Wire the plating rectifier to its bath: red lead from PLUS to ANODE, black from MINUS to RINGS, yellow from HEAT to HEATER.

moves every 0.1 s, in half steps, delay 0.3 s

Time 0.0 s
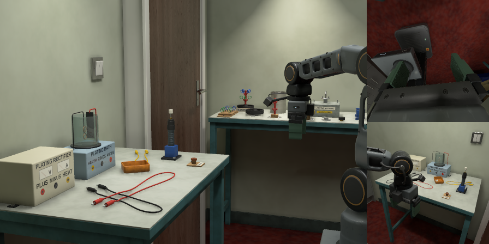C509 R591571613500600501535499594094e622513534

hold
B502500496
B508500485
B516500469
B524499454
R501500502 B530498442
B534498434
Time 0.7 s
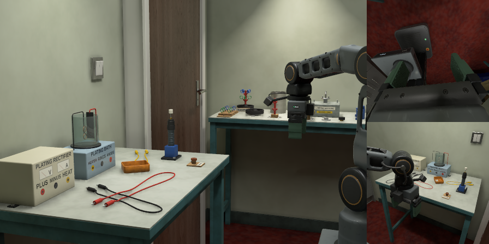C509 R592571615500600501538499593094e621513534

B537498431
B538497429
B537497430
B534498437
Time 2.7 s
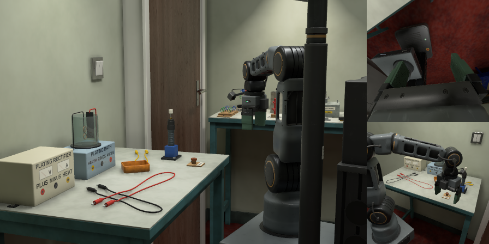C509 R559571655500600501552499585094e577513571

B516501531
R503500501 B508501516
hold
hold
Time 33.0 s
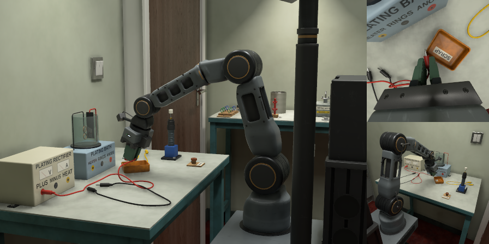C509 R456592632466592521552500585010e544515587

R489520519500490500500
R490516507
R496506502
hold
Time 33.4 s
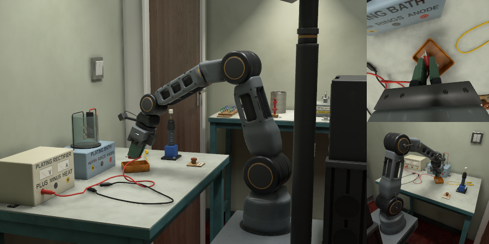C509 R457594641462592514535501594010e543516591

hold
hold
hold
hold
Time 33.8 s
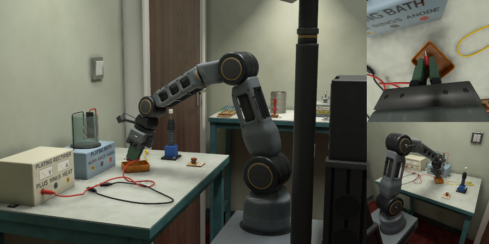C509 R456595641462592514535500594010e541517592

hold
hold
hold
R487498509498498496500
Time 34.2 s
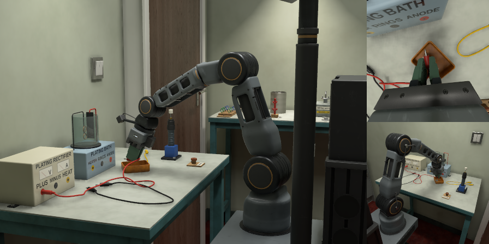C509 R456595641462592514535500594010e541517592

R474498515499498494500
R469500518498498492500
R469498518498500492500
R469496518498500492500
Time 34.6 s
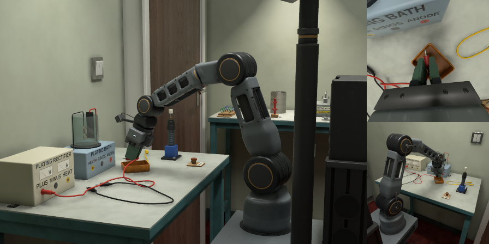C509 R455595642464592513534500594010e540517593

R470498516499500494500
R476506510
R483512506
R489508505
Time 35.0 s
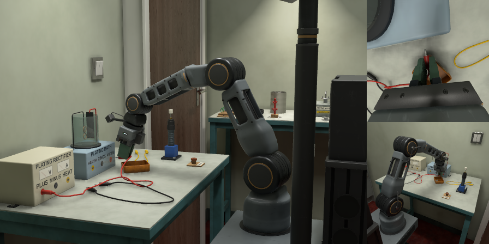C509 R448595646470595511534500594010e532521597

R493504504
R494502501
R492500502
R493500504500498504500
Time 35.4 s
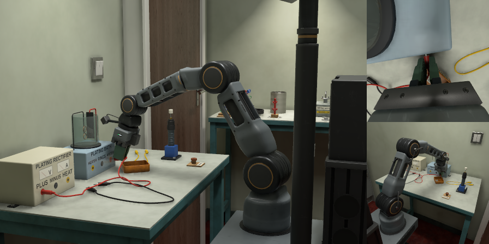C509 R444596648470595511534500594010e528523599

R493502504503498510500
hold
R496500502502502504500
hold
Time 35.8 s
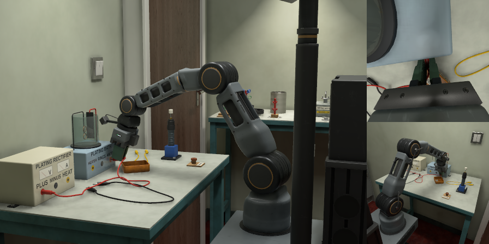C509 R443597648468594511533500594010e527524600

hold
R496500502501500506500
R494502501502500508500
R492500502504500507500
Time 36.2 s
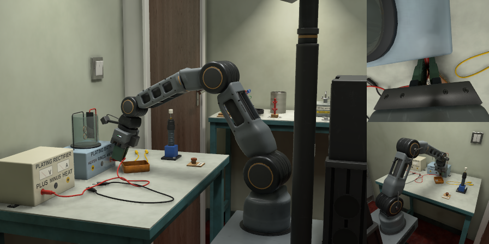C509 R443597648466593512534500594010e528523599

R488500504
R487498505500500504500
R482498505
R480496506503500505500
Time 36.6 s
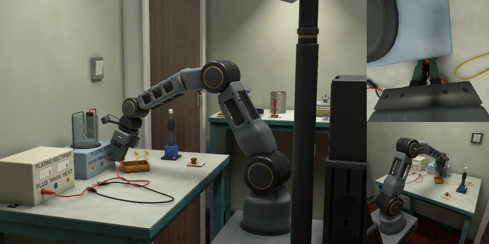C509 R442597649463592514534500594010e528523599

R482496505
R480496506
R479496506
hold
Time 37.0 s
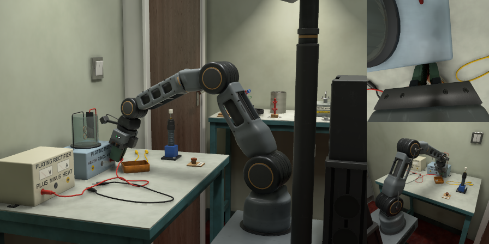C509 R441597649462592514534500594010e527524600

R479496506502500508500
hold
hold
R490498503502500504500
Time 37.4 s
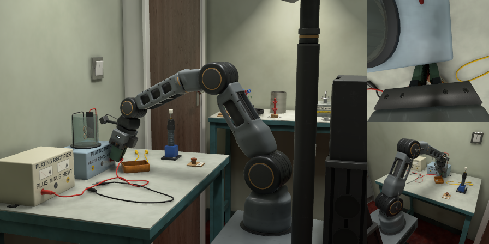C509 R441597649463592513534500594010e527524600

R500498500501500502500
R504498498
hold
hold
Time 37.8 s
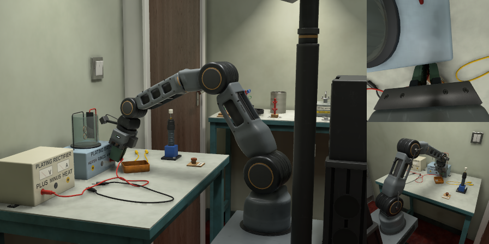C509 R441597649463592513533500594010e527524600

R502498499500500500510
hold
hold
hold
hold
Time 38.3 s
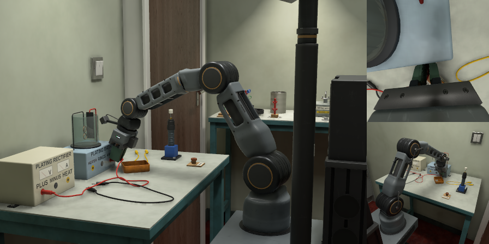C509 R441597649462592514534500594010e527524600

hold
hold
hold
hold
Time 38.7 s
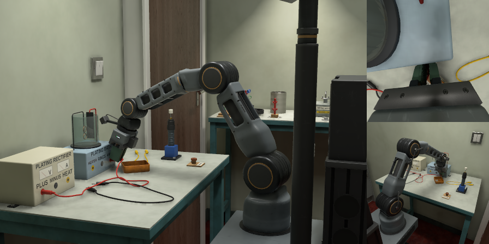C509 R441597649462592514534500594014e527524600

hold
R510482497
R519462488
R517452460500506500500
R508456428500512500500
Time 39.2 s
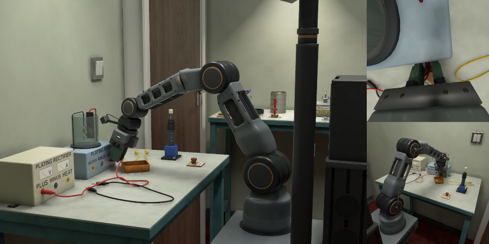C509 R441597649462592514534500594020e528523600

R493470403500518500500
R478484388499524498500
R469496383499526498500
R469498383500528500500
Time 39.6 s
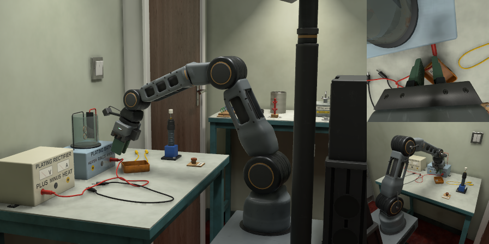C509 R444588640463592515538500593020e534519594

R470500385500528500500
R468502386500526500500
R468506390500524500500
R472510402498520501500
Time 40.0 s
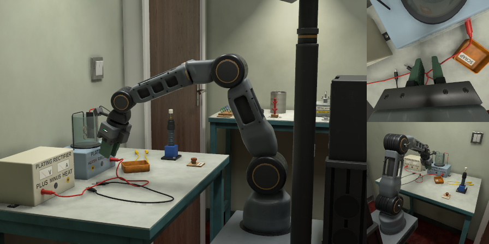C509 R438586615467592522555500584020e534518585

R480514427498512501500
R488516455500506500500
R494510479500504500500
hold
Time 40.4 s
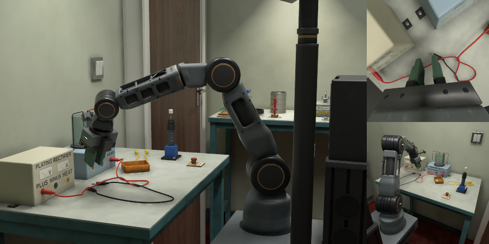C509 R431587592471592527569500573020e527521578

hold
hold
hold
hold
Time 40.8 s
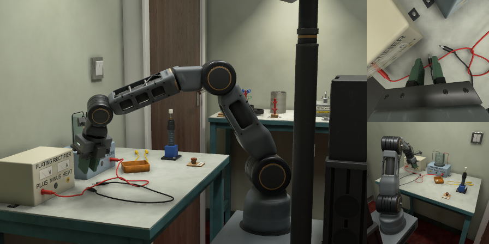C509 R429590585472592529571500570020e524522576

hold
R501500502
hold
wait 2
R494516505
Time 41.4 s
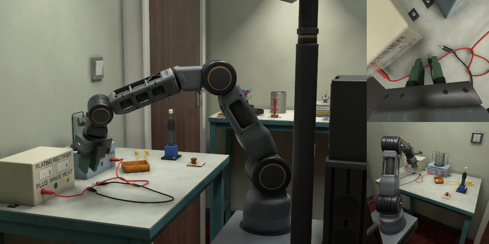C509 R429590585472592528571500570020e524522576

R489534510500498500500
R486550512
R489556510500498500500
R495548507
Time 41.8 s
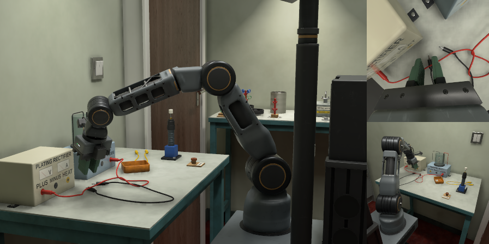C509 R428592586472592528571500570020e524522576

R499534503
R509516491
R518506482
R525500478
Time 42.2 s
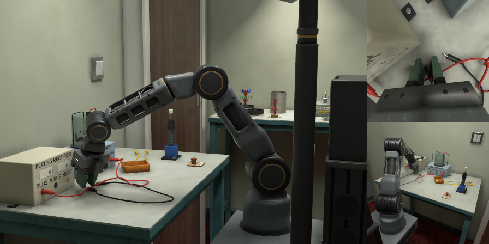C509 R426603588472592528570500571020e519525577

R525500478
R523500479
R519500481
R512500489
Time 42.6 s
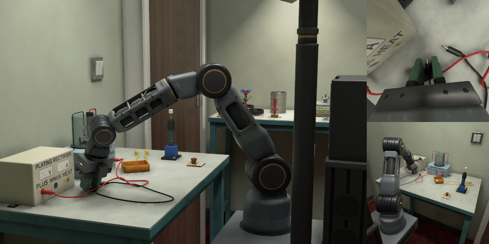C509 R430604584472592528570500571020e521524576

R504500495
hold
hold
R497500504
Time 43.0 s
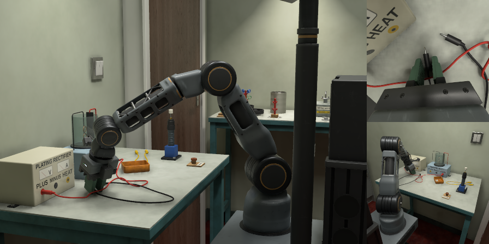C509 R433604581472592528570500571020e524522575

R494500505
R495502503
R498506501
R500506500501500502480
hold
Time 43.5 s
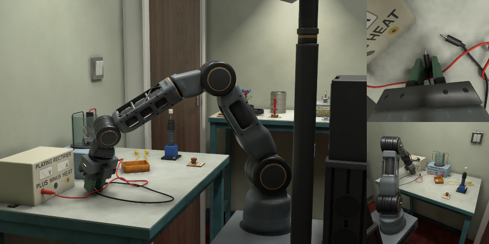C509 R433604581472592528570500571020e523523575

hold
hold
hold
hold
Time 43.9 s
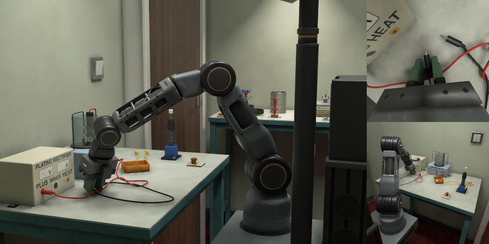C509 R433604581471591528570500571017e524523575

R498506501
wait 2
R498484496500496500500
R495462489500488500500
R490448471500474500500
R483454450500458500500
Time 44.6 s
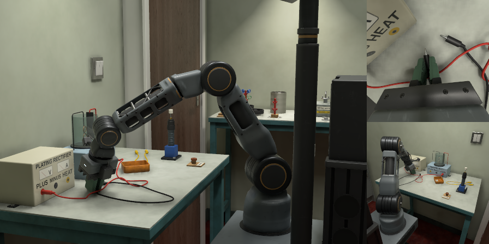C509 R433604581471592528570500572011e524523575

R480474434499452498500
R478492430499454498500
R476512454498468501500
R477524481498486501500
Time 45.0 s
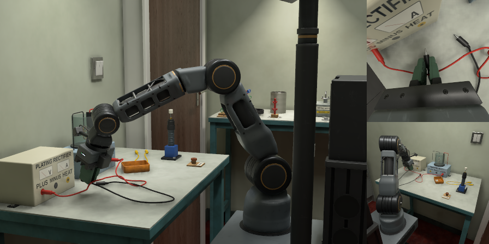C509 R430594573465591521551500586011e526521574

R485518497
hold
R501498502501500502500
hold
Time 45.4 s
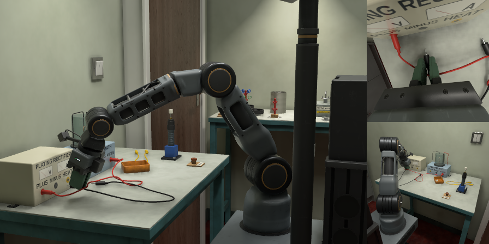C509 R425597565463592513533500594011e523523572

hold
R489500505
R479502511500498500500
R472502515
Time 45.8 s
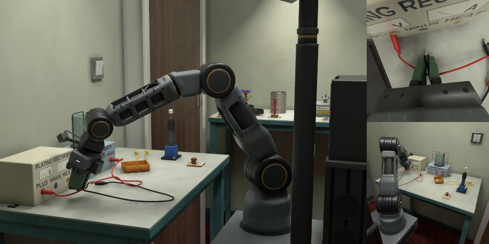C509 R424597565462591514533500594011e522524572

R471500513
R478500509
R483500506
R487500505
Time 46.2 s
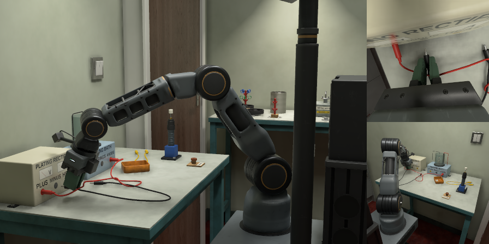C509 R420597568462592513533500595011e519525572

R488500504
R487498505499500503500
R482500505
R482500505502500504500
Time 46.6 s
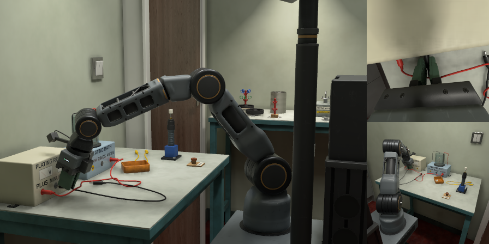C509 R416598569462592513533500595011e516528572

R482498505
R480498506501498506500
R478496505
R479496506501500506500
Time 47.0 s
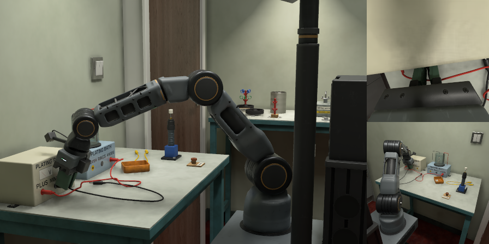C509 R414598570462591514533500594011e514529573

R480498506
hold
hold
hold
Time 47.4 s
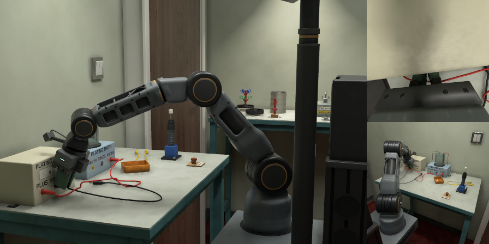C509 R413597570462591514533500594011e513530573

R492498502500498504500
R502500499498498501500
R504500498500500500500
hold
R502500499
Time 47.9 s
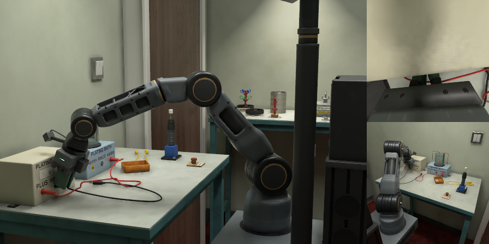C509 R413597571461591513533500595011e513530573

hold
R502500499499500498510
hold
R502500499500500500500
hold
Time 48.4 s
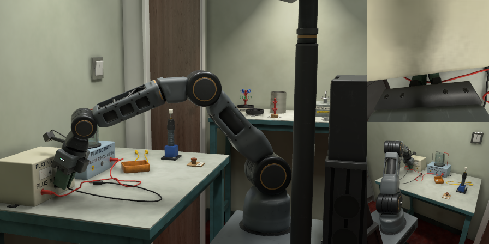C509 R413598571461591513533500594011e514529573

hold
hold
hold
hold
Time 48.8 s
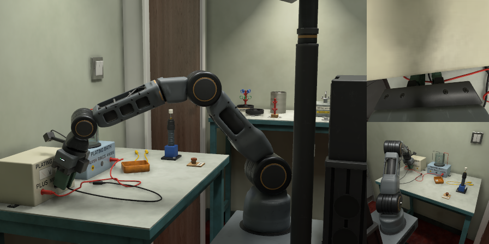C509 R413598570461591513533500594020e514529573

R510482497
R521464498500498500500
R536450518500492500500
R543452545499486498500
R542466577499480498500
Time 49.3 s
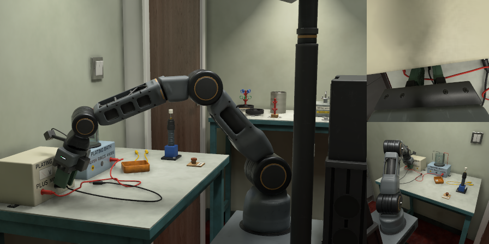C509 R414596570461591513533500595021e515529573

R537486598499474498500
R532500603500474500500
R528506594500478500500
R521514568500486500500
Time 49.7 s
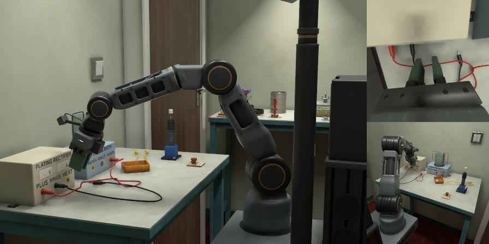C509 R424586582460591508520500598021e525522577

R512518541500492500500
R506512520
R501504506
R500500500502500499500
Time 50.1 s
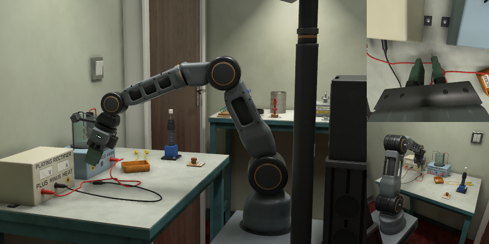C509 R430588599459591502507501600021e530519584

hold
hold
R491516500
R483534502
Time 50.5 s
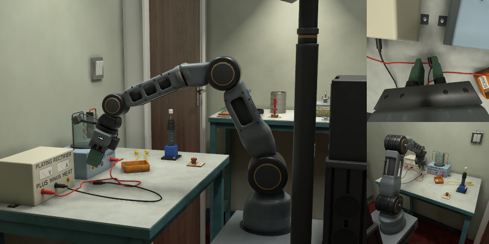C509 R430589601460592502506500600021e530520584

R480550501500498500500
R485554501
R489548501
R498534501
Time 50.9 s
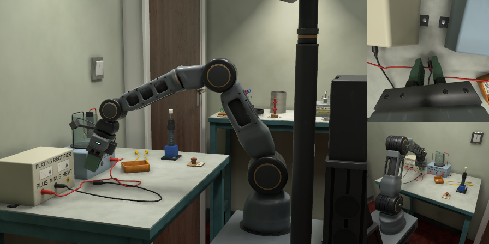C509 R427595601460592502505500600021e527521585

R513518500
R525506501
R531498500
R531500500
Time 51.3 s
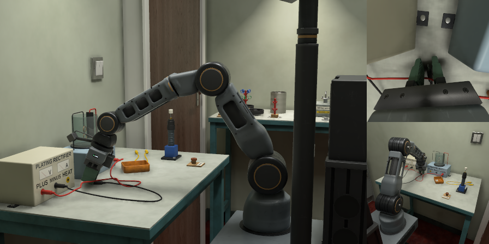C509 R426604601460592502505500600021e522524586

R530500498
R527500500
R516500501
hold
